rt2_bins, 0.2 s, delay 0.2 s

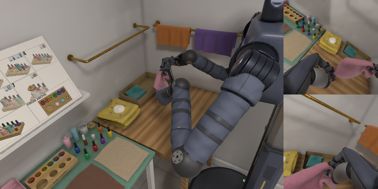R 526 -142 267, 41 9 -91, 79 -53 31, 0, tips 17 36 124, 21 51 126, 4 44 124, -13 47 122, -27 49 109. L 423 45 266, 14 -83 -54, -78 -43 45, 0, tips 15 -38 124, 22 -51 126, 6 -50 126, -13 -47 122, -27 -48 109. Base. Camera 95 819 858, 43 -70 -58, -88 -47 -8

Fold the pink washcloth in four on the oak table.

0 129 128 127 133 121 128 255 128 128 128 128 128 128 128 128 128 128 128 128 128 128 128 128 128 127 133 118 128 255 128 128 128 128 128 128 128 128 128 128 128 128 128 128 128 128 128 128
